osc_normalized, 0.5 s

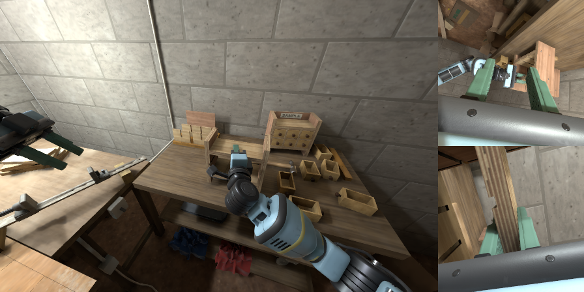R 649 -49 1004, 100 0 -1, 1 0 100, 18. L 472 378 1106, 5 -70 -71, 100 7 1, 44. Base. Head 1 35. Camera 202 2 1331, 82 2 -57, 3 -100 0

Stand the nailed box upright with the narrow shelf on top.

[0.003, 0.006, -0.052, 0.003, -0.015, 0.013, 1.00, 0.000, 0.000, 0.000, 0.000, 0.000, 0.000, 0.21, 0.000, 0.000, 0.000, 0.000, 0.000]
